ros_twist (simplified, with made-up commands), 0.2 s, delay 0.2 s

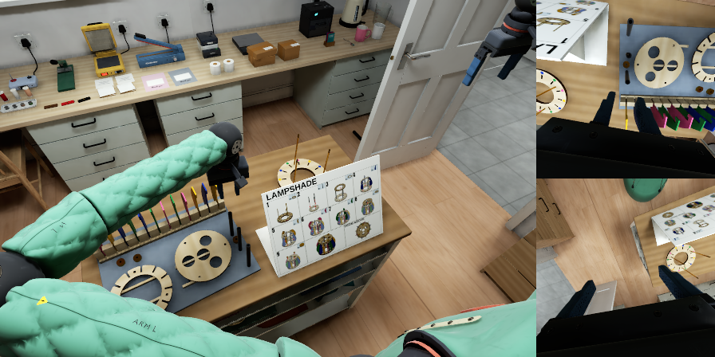R 631 -390 535, 0 0 -100, 0 100 0, 110. L 671 323 244, -1 0 -100, 0 100 0, 36. Base. Camera 107 410 970, 61 -22 -76, -31 -95 3

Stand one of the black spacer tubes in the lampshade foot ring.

right_twist: {linear: {x: 0.000, y: 0.000, z: 0.000}, angular: {x: 0.00, y: 0.00, z: 0.00}}
right_gripper: {position: 0.110}
left_twist: {linear: {x: -0.002, y: 0.002, z: -0.080}, angular: {x: 0.00, y: 0.00, z: 0.00}}
left_gripper: {position: 0.036}
cmd_vel: {linear: {x: 0.000, y: 0.000}, angular: {z: 0.00}}
